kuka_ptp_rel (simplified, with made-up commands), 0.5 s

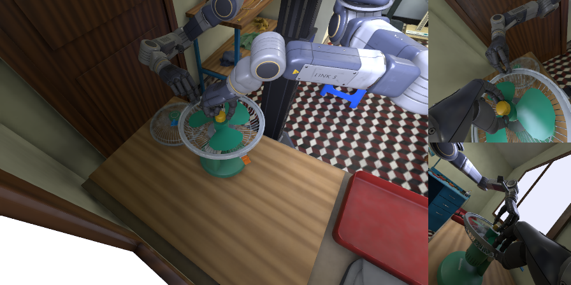R joints 75 55 -76 102 122 -65 -63, 432 -130 229, 16 63 -76, 19 74 65, 0, tips 13 39 123, 25 54 125, 3 55 125, -10 43 56, -22 41 51. L joints 31 96 -81 92 106 -63 -17, 464 0 254, 1 1 -100, -24 97 0, 34, tips 15 -22 124, 24 -71 126, 6 -71 125, -10 -41 66, -21 -40 59. Torso joints 568. Base. Camera 788 241 686, -44 -38 -82, -56 82 -8

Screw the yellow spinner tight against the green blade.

R: PTP_REL {A1 -0.03, A2 0.07, A3 0.07, A4 0.02, A5 0.04, A6 0.01, A7 0.08}
R: SET_thumb({thumb_x 1.2, thumb_y 0.8, thumb_z -0.1})
R: SET_index({index_x -0.3, index_y 1.9, index_z 1.6})
L: PTP_REL {A1 -4.55, A2 6.33, A3 -2.25, A4 12.32, A5 -30.81, A6 -8.43, A7 68.92}
